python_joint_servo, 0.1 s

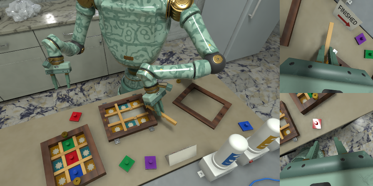R joints 15 21 -2 125 80 -134 -137, 441 -259 133, 39 16 -91, 42 -91 2, 50. L joints 63 43 -85 117 89 -134 8, 425 252 90, 25 42 -87, 91 -41 6, 13. Torso joints 359. Base. Camera 919 288 761, -65 -18 -74, -28 96 1
right.servo_j([0.257, 0.363, -0.037, 2.186, 1.388, -2.337, -2.387])
right.gripper.move(0.050)
left.servo_j([1.107, 0.745, -1.475, 2.034, 1.554, -2.337, 0.133])
left.gripper.move(0.013)
torso.move(0.359)
base.move(0.000, 0.000, 0.000)

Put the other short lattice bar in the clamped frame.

right.servo_j([0.257, 0.363, -0.037, 2.186, 1.388, -2.336, -2.388])
left.servo_j([1.119, 0.635, -1.516, 2.042, 1.554, -2.379, 0.103])
left.gripper.move(0.000)
